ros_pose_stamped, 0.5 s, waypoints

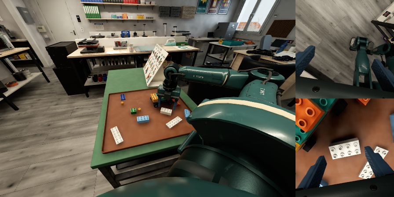R 325 -436 917, -1 0 -100, -89 -45 1, 74. L 271 331 1023, 1 0 -100, 1 -100 0, 110. Base. Head -44 37. Camera 92 -60 1297, 57 -55 -60, -69 -72 0
right_pose: {position: {x: 0.3254, y: -0.4364, z: 0.9168}, orientation: {x: 0.851, y: -0.525, z: -0.002, w: 0.003}}
right_gripper: {position: 0.0744}
left_pose: {position: {x: 0.2714, y: 0.3314, z: 1.0233}, orientation: {x: 1.000, y: 0.004, z: 0.005, w: 0.002}}
left_gripper: {position: 0.1100}
base: {forward: 0.0000, left: 0.0000, turn_left: 0.000}
head: {pan: -0.766, tilt: 0.649}

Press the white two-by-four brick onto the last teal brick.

right_pose: {position: {x: 0.3250, y: -0.4366, z: 0.8841}, orientation: {x: 0.851, y: -0.525, z: -0.001, w: 0.003}}
left_pose: {position: {x: 0.2715, y: 0.3314, z: 1.0232}, orientation: {x: 1.000, y: 0.004, z: 0.005, w: 0.002}}
